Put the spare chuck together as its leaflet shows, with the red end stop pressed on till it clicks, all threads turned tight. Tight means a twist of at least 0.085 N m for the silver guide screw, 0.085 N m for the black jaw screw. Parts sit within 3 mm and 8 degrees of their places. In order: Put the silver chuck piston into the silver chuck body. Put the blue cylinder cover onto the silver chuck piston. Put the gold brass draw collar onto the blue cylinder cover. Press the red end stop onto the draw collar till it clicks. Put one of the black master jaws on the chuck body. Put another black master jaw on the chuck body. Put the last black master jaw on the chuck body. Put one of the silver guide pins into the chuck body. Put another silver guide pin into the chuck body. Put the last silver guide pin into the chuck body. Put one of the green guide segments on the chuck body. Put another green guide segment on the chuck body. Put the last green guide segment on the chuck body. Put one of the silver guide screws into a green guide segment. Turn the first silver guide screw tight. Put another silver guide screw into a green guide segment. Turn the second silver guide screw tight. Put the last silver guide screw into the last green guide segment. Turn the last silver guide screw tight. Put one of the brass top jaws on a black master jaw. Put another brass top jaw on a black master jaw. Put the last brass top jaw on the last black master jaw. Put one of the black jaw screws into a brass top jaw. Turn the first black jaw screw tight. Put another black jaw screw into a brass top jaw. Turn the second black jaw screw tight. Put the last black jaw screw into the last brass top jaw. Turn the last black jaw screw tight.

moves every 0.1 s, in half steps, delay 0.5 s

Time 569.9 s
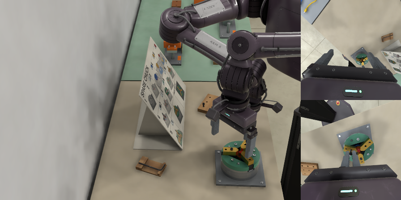C538 R570761527500600500472500404009e511664559 L544704460500600500437500578110e616620447

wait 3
R501500503
R499502502
R499504502499500502500
R499504502
R502504501
R502508501
R502510501
R502510501
R502508501
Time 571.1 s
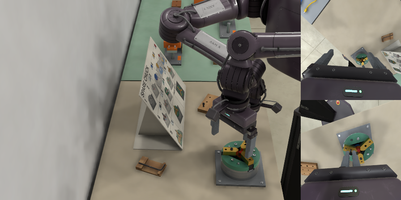C538 R570761527500600500471500404009e511664559 L544704460500600500437500578110e616620447

R502508501
R501510503
R501510503
R502510501
R502510501
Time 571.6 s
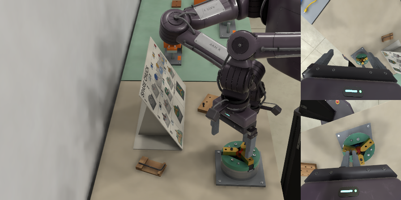C538 R570764527499600500472500404009e511666559 L544704460500600500437500578110e616620447

R503506502
R503502502
hold
hold
R502500501500544500500
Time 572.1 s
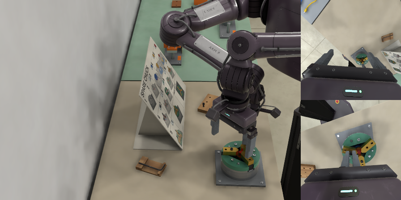C538 R570767527499600500472500404009e511667559 L544704460500600500437500578110e616620447

R502500501500590500500
R502500501501602498500
R502500501500602500500e496510510
R502500501500602500500e500496500
R502500501500604500500
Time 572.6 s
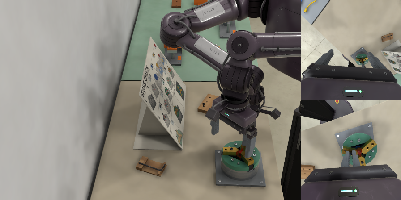C538 R570768527499600500458499409009e511669559 L544704460500600500437500578110e616620447

R502500501500604500500e497506508
R502500501498602499500e499492502
R502500501498602499500
R502500501500604500500e498506506
R502500501500604500500e499492497
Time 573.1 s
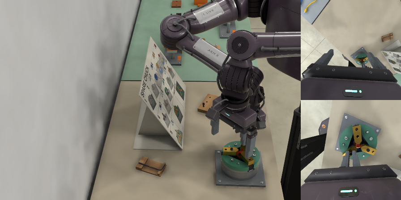C538 R570768527500600500403500475009e511671561 L544704460500600500437500578110e616620447

R502500501500602500500
R502500501500602500500e500510507
R502500501500604500500e497494501
R502500501500602500500
R502500501500602500500e498506506
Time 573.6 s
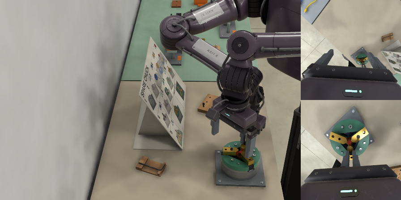C538 R570768527500600500427500568009e511672562 L544704460500600500437500578110e616620447

R502500501500602500500e497494501
R502500501500604500500
R502500501499604502500e498496499
R502500501499602502500e499490494
R502500501500602500500
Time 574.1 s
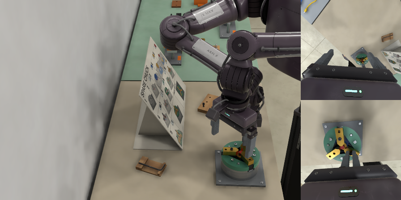C538 R570768527500600500517500599009e511673562 L544704460500600500437500578110e616620447

R502500501500604500500e497502505
R502500501500604500500e499492497
R502500501500596500510
R502500501500560500506
R502500501500522500500
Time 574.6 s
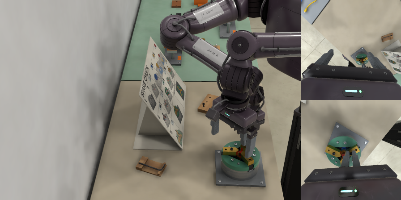C538 R570768527500600500595500530009e511673562 L544704460500600500437500578110e616620447

hold
R502500501500494500500
R503500502500456500500e499486494
R502498504499416502500
R502498501499398502500
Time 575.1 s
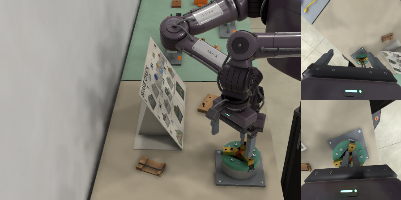C538 R569768527500600500593500464009e511674563 L544704460500600500437500578110e616620447

R502498501500396500500e500474488
R502498501500396500500
R502498501500396500500
R502500501500396500500e504472486
R502500501500396500500
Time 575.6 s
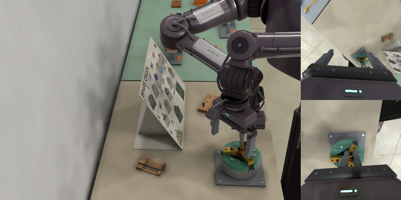C538 R570768528500600500599500516015e511670561 L544704460500600500437500578110e616620447

R502498501500396500500
R502498501500396500500e505470484
R501498503499396502500
R502498501500396500500
R503498502500396500500
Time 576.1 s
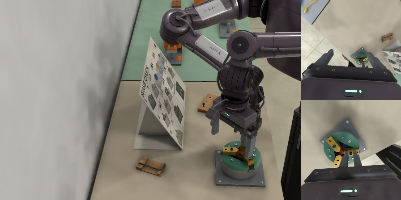C538 R570768527500600500539500592015e512663556 L544704460500600500437500578110e616620447

R501500503500396500500e511470483
R502500501500396500500
R502498501500396500500
R502498501500396500500e515466484
R502498501500396500500
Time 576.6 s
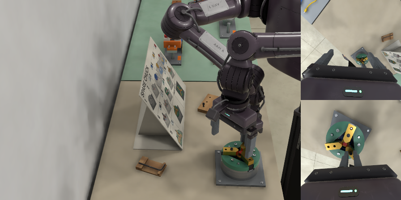C538 R569768527500600500452500587015e514657553 L544704460500600500437500578110e616620447

R503498502500396500500e504496498
R502498501500398500500
R501500503500396500500e494502506
R501500503500396500500
R501500503500398500500e498502503
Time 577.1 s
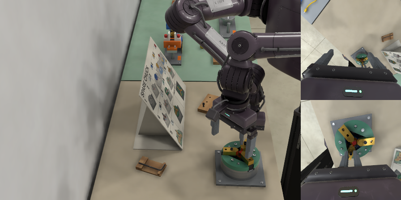C538 R569768527500600500400500495015e519647546 L544704460500600500437500578110e616620447

R502498501500396500500
R502498501500396500500e497504505
R502498501500402500485
R502500501500438500500
R502500501500476500500
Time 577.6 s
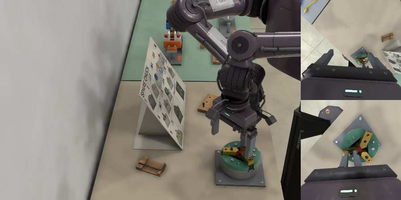C538 R569768528499600500450500413015e519647546 L544704460500600500437500578110e616620447

hold
hold
hold
hold
hold
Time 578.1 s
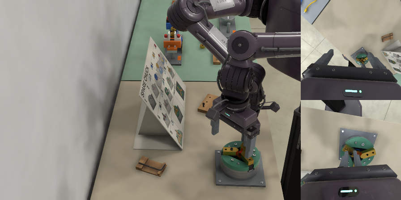C538 R570768527500600500516500401014e520646545 L544704460500600500437500578110e616620447

hold
hold
R498498503
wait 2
R501500503
hold
R501500503500508500500
R501500503500544500500
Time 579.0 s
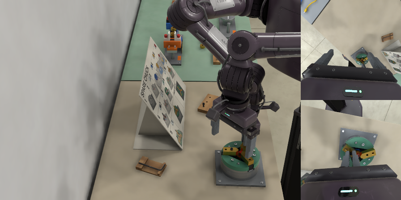C538 R570768527500600500517500401009e520646546 L544704460500600500437500578110e616620447

R501500503500582500500
R501500503500598500500
R501500503500600500500
R500500504500602500500
R500500504500602500500
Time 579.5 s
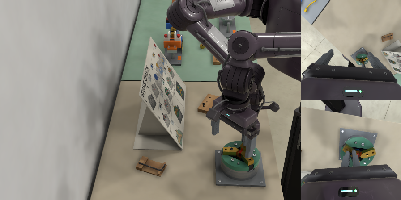C538 R570768527500600500502500400009e519647546 L544704460500600500437500578110e616620447

R500500504502600501500
R500500504502600501500
R501500506499602502500e494522513
R501500506500602500500
R501500506502600501500
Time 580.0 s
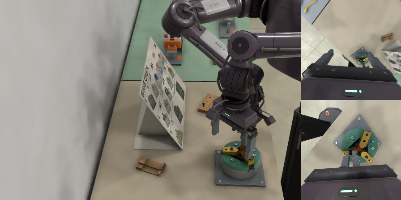C538 R569768527501600500418500442009e514656553 L544704460500600500437500578110e616620447

R501500506502600501500
R502500504500602500500
R501500503500602500500
R501500503500602500500e497518512
R501500503500602500500
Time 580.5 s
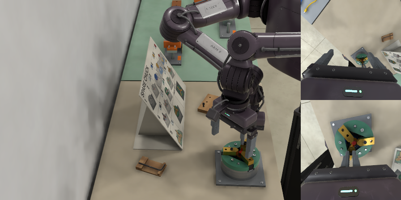C538 R569768527500600500407500536009e512663557 L544704460500600500437500578110e616620447

R501500503500600500500
R501500503500602500500
R502500501500602500500e503504499
R502500501500602500500e500488493
R502500501500602500500
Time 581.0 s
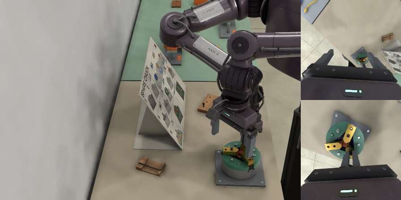C538 R569768528500600499469501595009e511669560 L544704460500600500437500578110e616620447

R502500501500600500500e501504503
R502500501500600500500e499494497
R502500501500602500500
R502500501500602500500
R502500501500596500510e497516512
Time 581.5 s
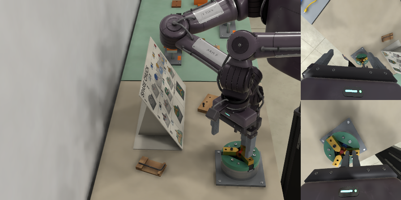C538 R569768528500600500569500572009e511672563 L544704460500600500437500578110e616620447

R500500500500560500506
R500500500500522500500
hold
R501500503500492500500
R502500504500456500500
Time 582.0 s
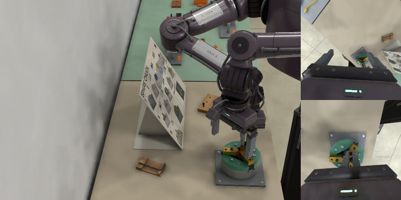C538 R570768528500600500599500485009e511675564 L544704460500600500437500578110e616620447

R503498502497416501500
R503498499497400501500e500474488
R502498501500398500500
R502498501502398501500
R502498501500398500500
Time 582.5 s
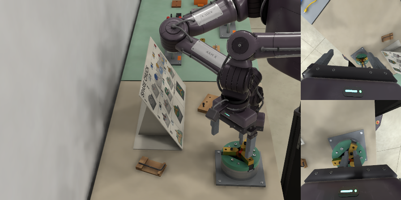C538 R569768528500600501599500489015e511675564 L544704460500600500437500578110e616620447

R502498501500398500500e500474488
R502500501500398500500
R502498501499396502500
R502498501499396502500e502472485
R503500502500398500500
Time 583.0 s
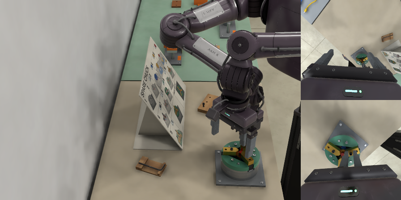C538 R569768528500600500564500577015e511669560 L544704460500600500437500578110e616620447

R502498501500398500500
R501498503500398500500e505470484
R502498501500398500500
R502498501500398500500
R502500501500396500500e511472483
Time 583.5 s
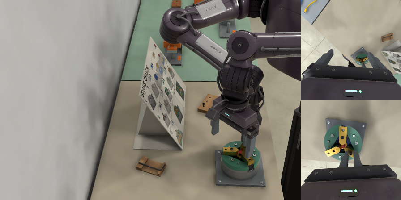C538 R569768528500600500470500595015e512662556 L544704460500600500437500578110e616620447

R502500501500396500500
R502498501500398500500
R502498504500398500500
R503498502500398500500
R502498501500398500500e505488496
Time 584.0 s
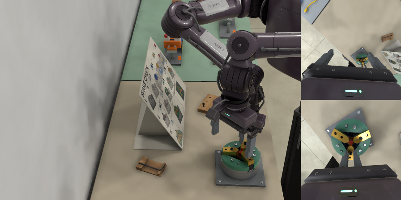C538 R569768528500600500404500527015e515654551 L544704460500600500437500578110e616619447

R502498501500398500500
R501500503500396500500e498498503
R501500503500404500485
R501500503500440500500
R502498501500478500500
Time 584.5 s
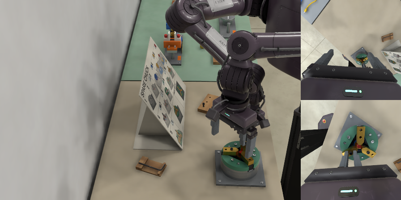C538 R570768528500600500418500442015e518648547 L544704460500600500437500578110e616619447

R502498501500496500500
hold
hold
hold
hold
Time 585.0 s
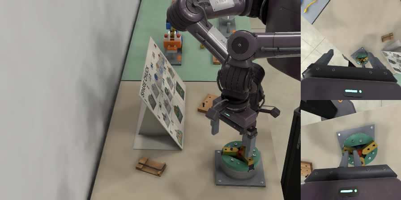C538 R569768528500600500482500402015e520646545 L544704460500600500437500578110e616620447

hold
R501500503500544500500
R501500503500588500500
R501500503500602500500
R502500501500602500500
R502500501499602502500
R501500503499602502500
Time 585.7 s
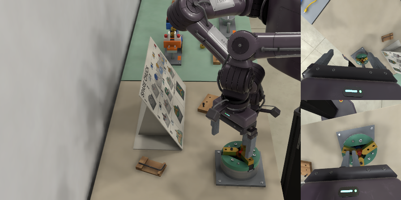C538 R569768528500600500469500405008e519647546 L544704460500600500437500578110e616620447

R499500502500602500500
R500500500500602500500
R502500501499602502500e491524513
R501500503499602502500
R499500502500602500500
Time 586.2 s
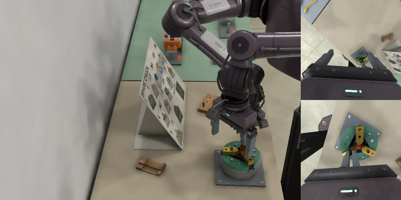C538 R569768528500600500404500474008e514656552 L544704460500600500437500578110e616620447

R499500502500604500500
R501500503500604500500e497518512
R501500503500602500500
R501500503502602501500
R501500503502602501500
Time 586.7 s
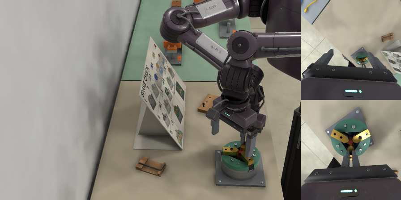C538 R569768528500600500425500566008e512664558 L544704460500600500437500578110e616620447

R499500502500602500500
R499500502500602500500e499518513
R501500503502602501500e502496494
R501500503502604501500e502494494
R501500503500604500500
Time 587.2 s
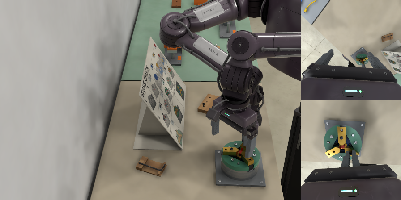C538 R570768528500600500505500600008e511669561 L544704460500600500437500578110e616620447

R501500503500602500500e501496498
R501500503500602500500e502492494
R501500503500596500510
R501500503500560500507
R501500503500522500500
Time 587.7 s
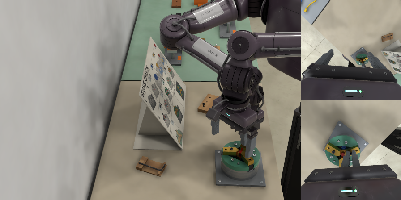C538 R569768528500600500591500541008e511673563 L544704460500600500437500578110e616620447

hold
R501500503501492503500
R502500501499456502500
R503500499500416500500e500478488
R503498499500398500500
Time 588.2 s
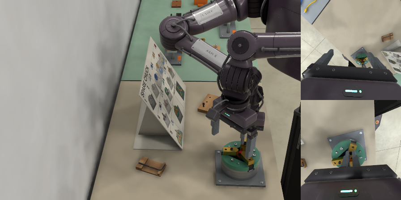C538 R569768528501600500597499476008e511674564 L544704460500600500437500578110e616620447

R503498499500396500500
R503500502500396500500e502474485
R501498503500396500500
R502498501499396502500
R502500501499396502500e502474485
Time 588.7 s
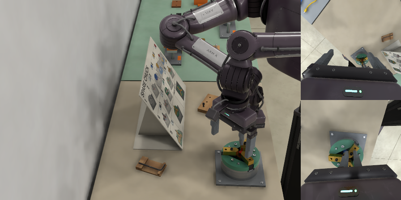C538 R569768528500600500596500528015e511670561 L544704460500600500437500578110e616620447

R502498501500396500500
R502498501500396500500
R502500501500396500500e506470483
R502498501500396500500
R501498503500396500500
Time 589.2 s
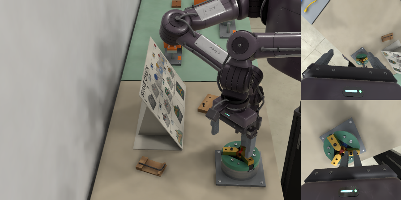C538 R569768528500600500527500596015e512664557 L544704460500600500437500578110e616620447

R502500504500396500500
R502498501500396500500e516470479
R502498501500396500500
R502498501500396500500
R502498501500396500500
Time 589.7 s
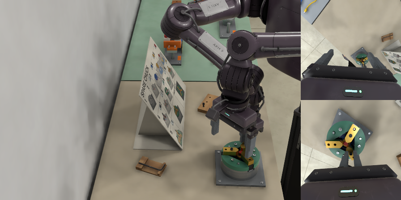C538 R569768528500600500433500574015e514656552 L544704460500600500437500578110e616620447

R501500503500396500500e501490498
R502500501498398499500e499498502
R502500501500398500500e494502506
R501498503500396500500
R501498503500396500500e498498503
